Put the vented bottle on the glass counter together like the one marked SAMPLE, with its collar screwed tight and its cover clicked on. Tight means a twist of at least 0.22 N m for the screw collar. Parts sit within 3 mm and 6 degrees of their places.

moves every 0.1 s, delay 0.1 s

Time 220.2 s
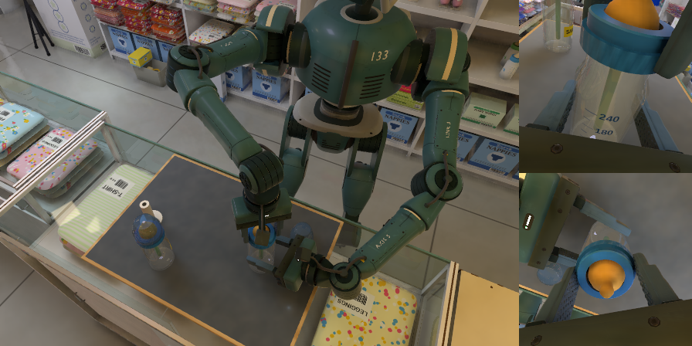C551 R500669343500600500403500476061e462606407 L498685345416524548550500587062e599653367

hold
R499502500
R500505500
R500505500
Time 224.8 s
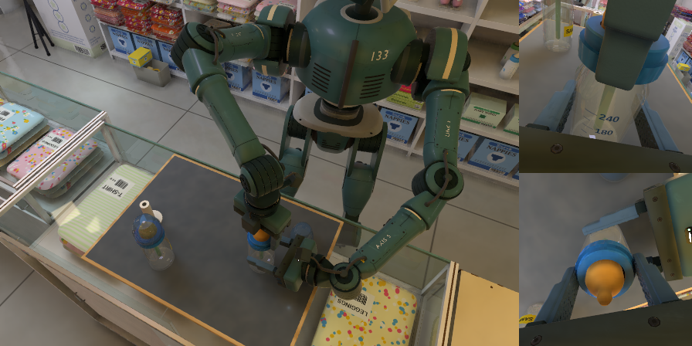C551 R500671343499600501572501431061e469594407 L498685345416525548550499587062e599652366

R500503499500553499500e500501500
R500503499500553500500e498504499
R500503499501553500500
R500503500501551499500
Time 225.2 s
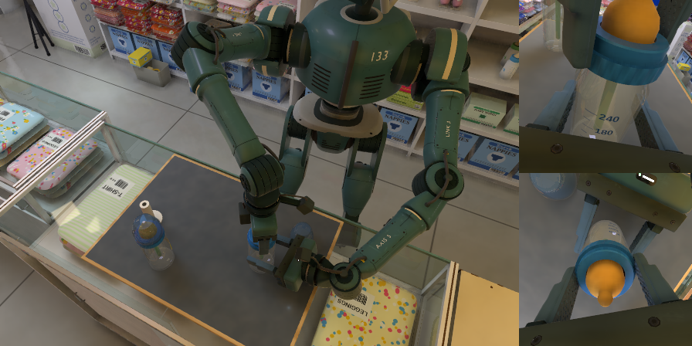C551 R500672343499600500501500400061e468595407 L498685345416525548550500587062e599652366

R500503500500541500500
R500503500500530500500
R500503500501519500500
R500503500501511499515
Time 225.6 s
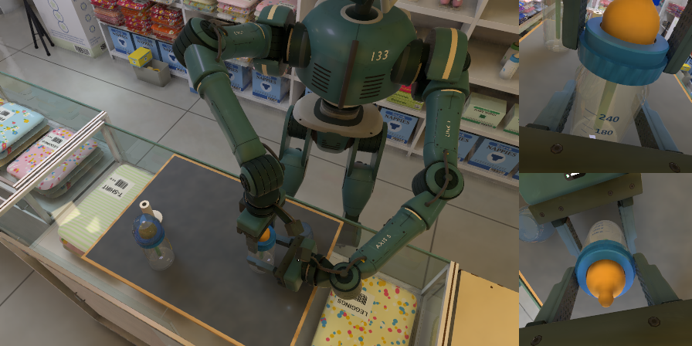C551 R500672343499600500443499418061e470592408 L498685345416525548550500587062e599652366

R500503500501505499511
hold
hold
hold
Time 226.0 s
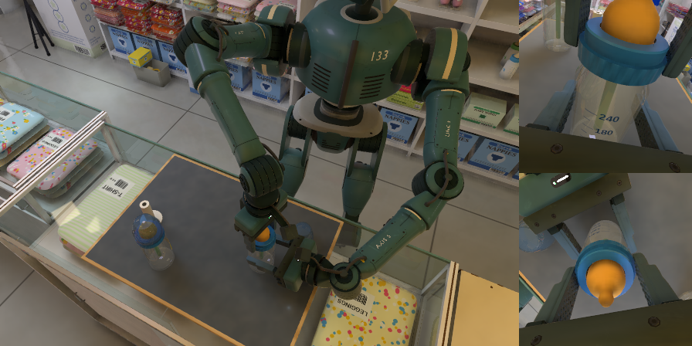C551 R500672343500600500435500424061e470592408 L498685345416525548550499587062e599652366

R501501500500500500500
R501500500500498500500
R500500500500487500500
R499500500500473500500
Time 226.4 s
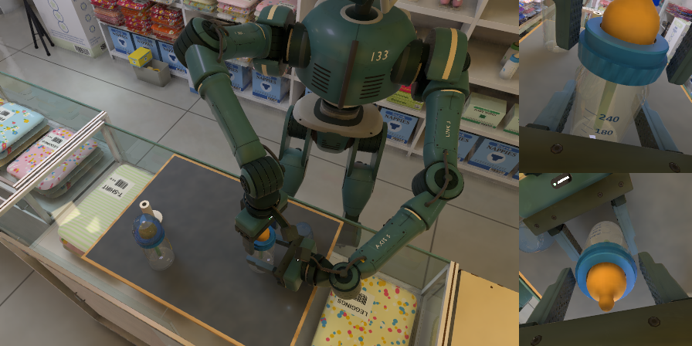C551 R500672343500600500436500423072e470592407 L498685345416524548550500587062e599652366

R500500500500462500500
R500500500499454500500
R500499500499451499500
R500500500500450500500
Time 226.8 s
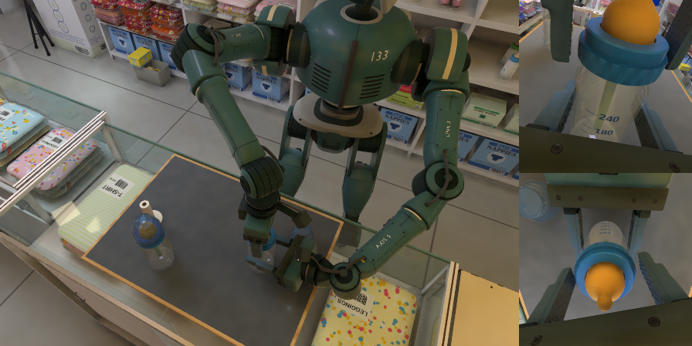C551 R500672343500600500485500401072e468595407 L498685345416524548550500587062e599652366

R500500499500450500500
R500500500500450500500e497505500
R499500500499451500500
R500500501499450500500
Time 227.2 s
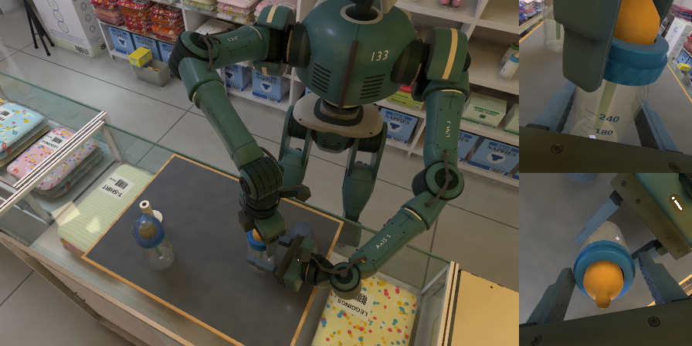C551 R500672343500600501557501418072e466599407 L498685345416524548550500587062e599652366

R500501501500450500500
R500500500500450500500
R500500499499451499500
R500500499499451499500
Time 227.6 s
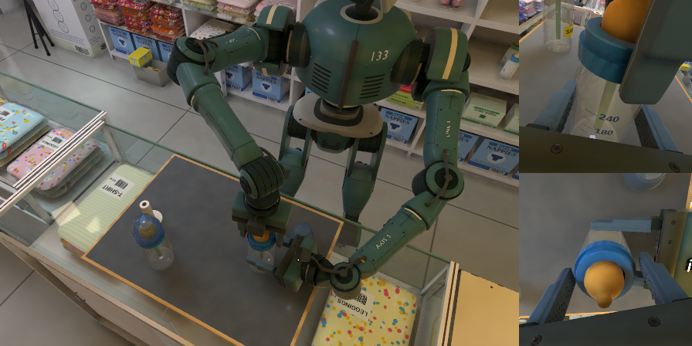C551 R500672343499600501598501480072e464602407 L498685345416525548550500587062e599652366

R500500500500450500500e499503500
R500500500500450500500
R500500500499450500500
R500500500499450500500
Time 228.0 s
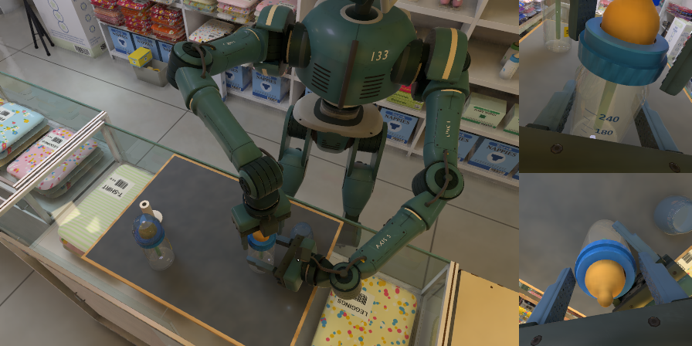C551 R500672343500600501585500552072e463605407 L498685345416525548550500587062e599652366

R500500500500450500500
R500500500500451500500
R500500500499451500500e498503501
R500500501499453500500
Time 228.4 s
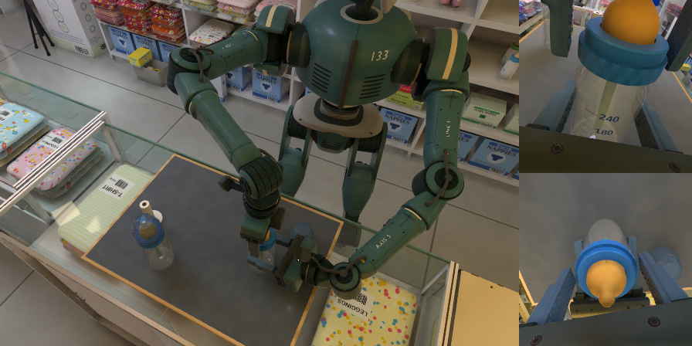C551 R500672343500600500526500597072e462608407 L498685345416524548550500587062e599652366

R499500500500464500500
R499500500500477500500
R500500500500488500500
hold
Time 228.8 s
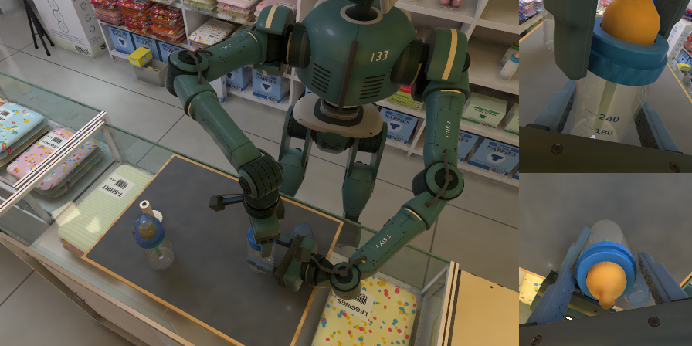C551 R500672343500600500472500596072e461609407 L498685345416525548550500587062e599652366

hold
R501500499500501500483
hold
R500500500
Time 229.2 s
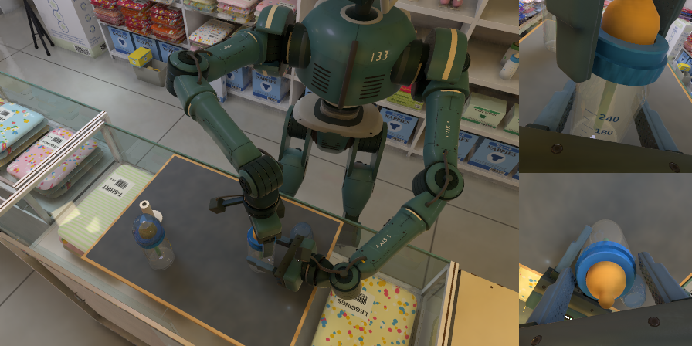C551 R500672343500600500468500595069e461609407 L498685345416524548550500587062e599652366

hold
hold
hold
R500500500500514500490
R500500500500529500500
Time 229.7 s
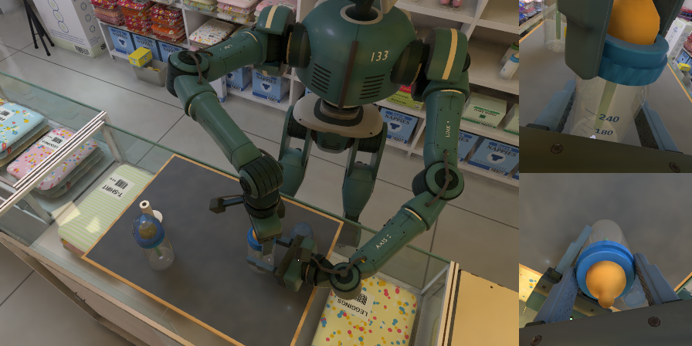C551 R500672343500600500469500595062e461609407 L498685345416525548550500587062e599652366

R500500500500540500500e502494500
R500500500500548500500
R500501500501552500500
R500501500501552500500
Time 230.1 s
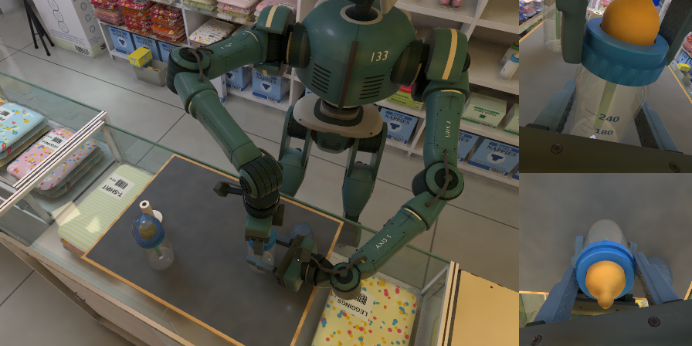C551 R500672343500600500525500597062e462607407 L498685345416524548550500587062e599652366

R500501500501552500500
R500501500501552500500e503493500
R500501500501552500500
R500501500501552500500
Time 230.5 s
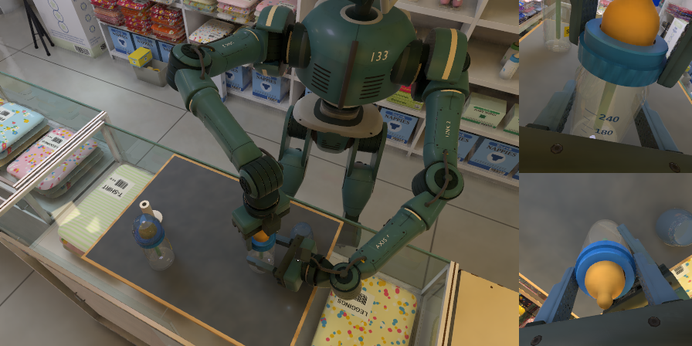C551 R500673343499600500587500550062e463605407 L498685345416525548550499587062e599652366

R500501500501553500500
R500501500500553499500
R500501500500552499500e503492501
R501501499500552499500
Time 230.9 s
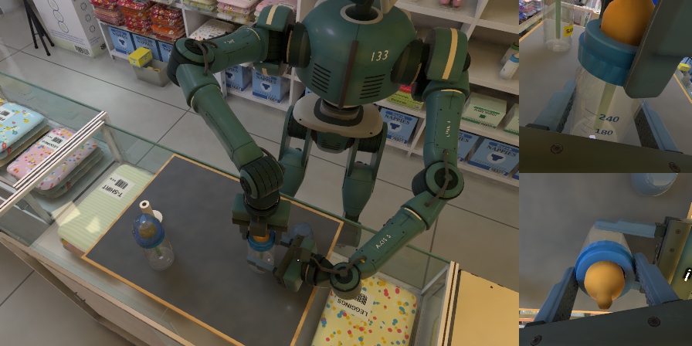C551 R500673343499600500596501473062e464602407 L498685345416525548550500587062e599652366

R501501499501552500500
R501501499500552500500
R500501499500552499500
R500501500500550499500
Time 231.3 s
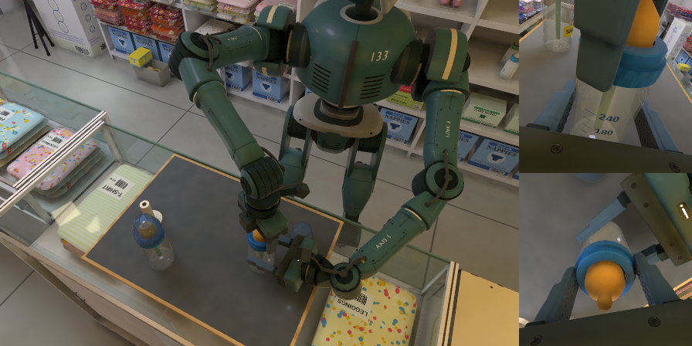C551 R500673343499600501549501413062e466599407 L498685345416524548550500587062e599652366

R500501499500541500500
R500501500500530500500
R500501500500519500500
R500501499500511500500
